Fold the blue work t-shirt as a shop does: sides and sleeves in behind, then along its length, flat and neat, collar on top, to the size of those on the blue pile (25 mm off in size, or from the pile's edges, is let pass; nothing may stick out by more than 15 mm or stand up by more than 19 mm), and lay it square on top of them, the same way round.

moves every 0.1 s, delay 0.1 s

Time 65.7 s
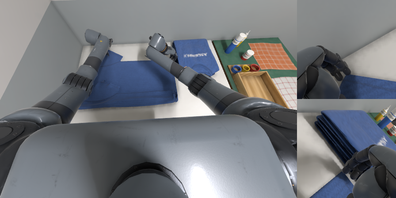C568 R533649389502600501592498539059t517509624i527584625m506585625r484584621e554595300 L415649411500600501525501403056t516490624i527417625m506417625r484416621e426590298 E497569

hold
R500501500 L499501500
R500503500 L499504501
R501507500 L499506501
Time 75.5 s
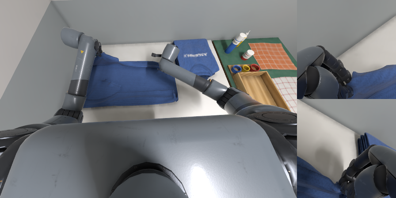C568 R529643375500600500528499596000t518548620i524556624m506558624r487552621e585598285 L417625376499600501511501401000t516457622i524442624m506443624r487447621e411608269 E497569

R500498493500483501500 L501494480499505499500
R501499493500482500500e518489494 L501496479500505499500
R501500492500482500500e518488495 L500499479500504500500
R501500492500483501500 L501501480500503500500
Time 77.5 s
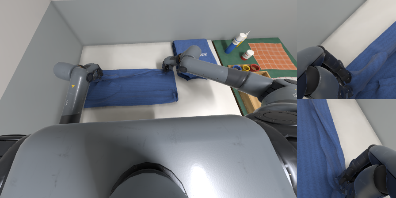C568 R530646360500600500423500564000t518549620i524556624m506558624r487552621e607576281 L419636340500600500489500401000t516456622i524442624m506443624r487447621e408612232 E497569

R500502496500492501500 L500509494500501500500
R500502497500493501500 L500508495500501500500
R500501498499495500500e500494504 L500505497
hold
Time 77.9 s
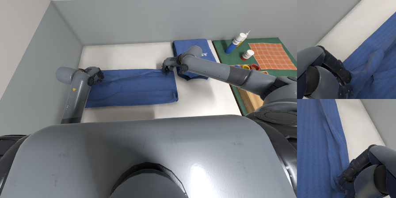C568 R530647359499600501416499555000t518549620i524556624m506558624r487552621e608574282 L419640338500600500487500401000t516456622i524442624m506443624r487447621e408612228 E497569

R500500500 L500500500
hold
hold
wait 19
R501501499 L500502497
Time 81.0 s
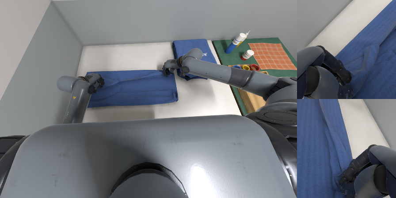C568 R531649355500600500416500554000t518549620i524556624m506558624r487552621e609573280 L418645329500600500485500401000t516456622i524442624m506443624r487447621e409610219 E497569

R502502496 L500506488
R501502496 L500506490
R501502497 L500505492
L500503496500501500500
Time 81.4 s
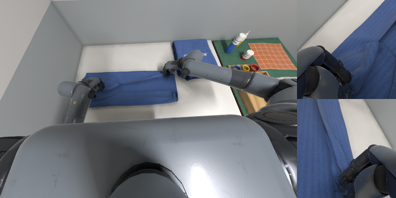C568 R531649354500600500416500554000t518549620i524556624m506558624r487552621e610573279 L418648325500600500484500401000t516456622i524442624m506443624r487447621e410609213 E497569

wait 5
Rt503521488i499483492 Lt505473486i498520492
Rt501510495i499490496m500494497r500503500 Lt503484493i499513495m500505498r500498500
R501501499t499493502i500499500m500500499r499506500 L500501499t501501500i500503499m500499500r499494500
Rt499486504i500503501m500502500r499507500 L500501498t500509502i500498500m500498501r499493500
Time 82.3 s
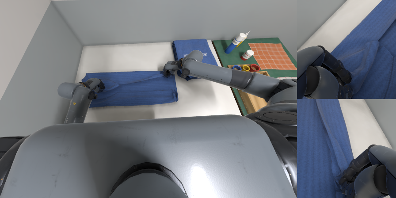C568 R531650354500600500416500554000t518549620i524556624m506558624r487553621e610573279 L418649324500600500483500401000t516457622i524442625m506443624r487447621e410609212 E497569

R501501499t499481504i501506501m500506501r499508500 L500501498t501513502i501494500m500494501r499492500
R501501499t500488503i500504501m500503501r500503500 L499501498i500496500m500497501r500497500
R502501499t500491500i501507500m500506500r499506500 L499502498t500509500i501494500m500494500r499494500
Rt500499500i500502500m500501500r500502500 Lt500502500i500499500m500499500r500498500
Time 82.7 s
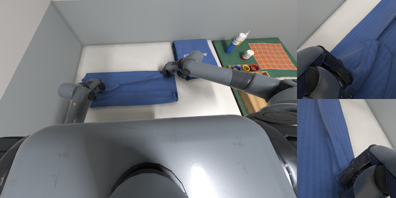C568 R532650353500600500416500554012t517532624i525560625m506561625r486561621e610573279 L418649323500600500483500401013t517468624i525438625m506438625r486439621e410608211 E497569

R501500499t500495500i501506500m500506500r499506500 L500501499t500504500i500495500m500495500r499494500
R501501499t500498500i500502500m500502500r500502500 L500501498t500502500i500498500m500497500r500497500
R502501499t500494500i501506500m500506500r499506500 L500501498t500505500i501494500m500494500r499494500
R502501499t500498500i500502500m500501500r500501500 L500501498t500502500i500498500m500498500r500498500
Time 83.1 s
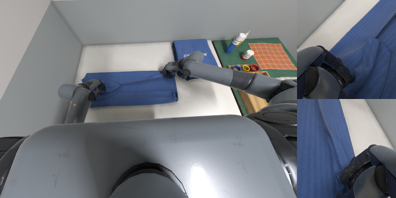C568 R532650353500600500416500554021t517528624i525565625m506566624r486566621e610573278 L418650323500600500483500401021t517472624i525434625m506434625r486434621e410608211 E497569

R501501499t500494500i501507500m500506500r499506500 Lt500506500i501494500m500494500r500495500
R501501499t500498500i500502500m500502500r500502500 L500501499t500502500i500498500m500498500r500498500
R502501499t500493500i501507500m500507500r499507500 L500501498t500506500i501494500m500494500r499494500
Rt500495500m500506500 L499501498
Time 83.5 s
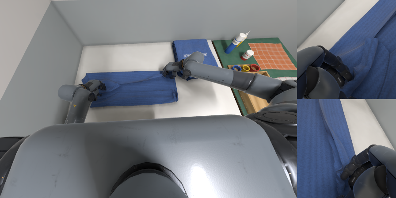C568 R533651352500600500416500554030t517524624i526570625m506570624r485570621e611573278 L418650322500600500483500401031t517477624i526429625m506429625r485429621e410608210 E497569

Rm500506500
Rm500504500r500501500
R500500500
hold
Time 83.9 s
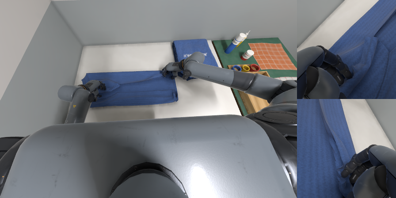C568 R534651352500600500416500554040t517519624i526575625m506577624r485575621e611573278 L418650322500600500483500401039t517481624i526425625m506425625r485425621e410608209 E497569

hold
R500500498499501498500m500500501 L501500498497499500500
R501500497498502496500 L500500497495498500500
R501501497498503496500 L500500496494498501500
R501501497498503496500m500499500 L500500496494499501500
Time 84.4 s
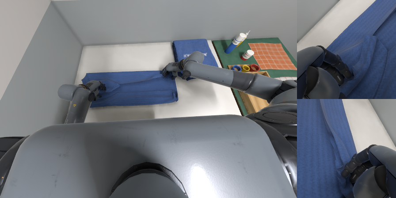C568 R534651351503600498417504556041t517519624i526575625m506577625r485575621e611573278 L418651321499600496485496401039t517481624i526425625m506425625r485425621e410608210 E497569

R502501496497502496500 L500500495494499501500
R502500495497502496500m500498500 L500500494494499501500
R503500494 L500500493496499500500
R504501494500501499500 L500500492
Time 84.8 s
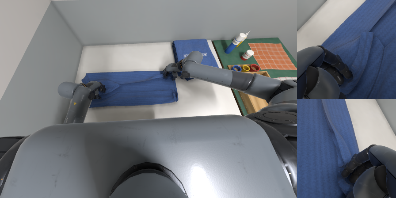C568 R535651349508599494419510558040t517519624i526575625m506575625r485575621e610573278 L418650318498599487487487402039t517481624i526425625m506425625r485425621e409608212 E497569

R505500493500501500500 L500500490500499500500
R506500493500501500500 L500500489
R508501493500501500500m500499499 L500500489
R508501492500502500500 L500500488500499500500
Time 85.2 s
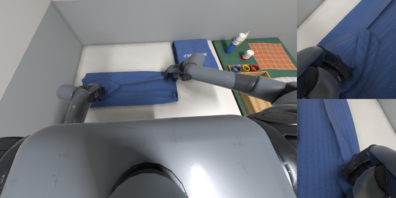C568 R537651347509599494420510560040t517519624i526575625m506575625r485575621e612572276 L418650314498599487488487402039t517481624i526425625m506425625r485425621e410607209 E497569

R508500492 L499501487
R509500491500501500500 L499500486
R509500491500501500500 L500500485499499500500
R510500491 L500501485
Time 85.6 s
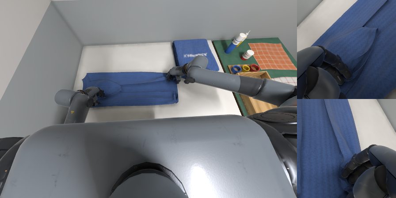C568 R541651343508599494422510561040t517519624i526575625m506574624r485575621e615570272 L417651308498599487489487402039t517481624i526425625m506425625r485425621e411605203 E497569

R511500490499502500500m500501500 L499501484
R512500490m500501501 L499500483500499500500
R513500489500501500500 L500500482e510492482
R511500489500501500500 L499500483
